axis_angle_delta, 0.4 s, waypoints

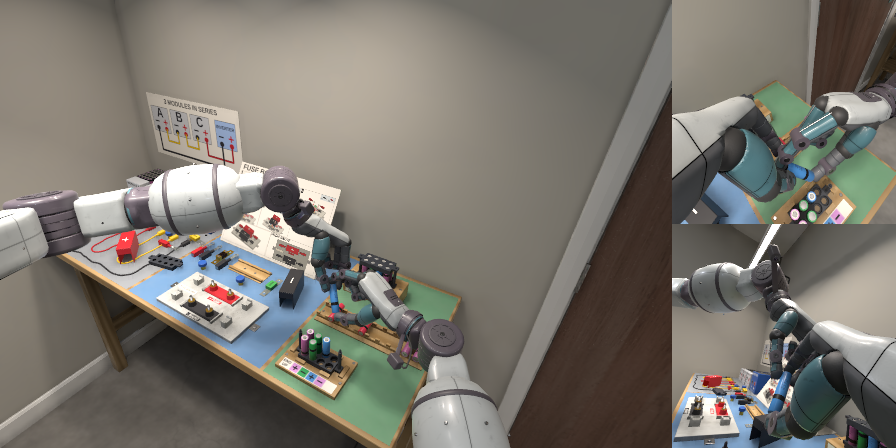R 711 30 1047, 3 84 -54, 41 48 77, 41, tips 22 16 154, 21 99 155, 9 56 78. L 726 57 1069, -32 -27 -91, -91 37 21, 3, tips 22 -41 153, 24 -74 155, 9 -54 83. Base. Camera 144 -287 1622, 75 44 -50, 52 -85 4

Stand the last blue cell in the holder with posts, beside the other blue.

right position: -0.3 -0.1 -0.2; rotation: 0.05 -0.34 -0.94 0.2; gripper: 4.7; thumb: 0.0 -0.6 0.0; index: 0.0 0.5 0.0; middle: 0.0 0.0 0.2
left position: -0.2 -0.1 -0.1; rotation: -0.99 0.07 -0.14 0.5; gripper: 0.0; thumb: 0.1 -1.0 -0.3; index: 0.1 1.0 -0.3; middle: 0.0 0.0 -0.3
base: 0.0 0.0 0.0
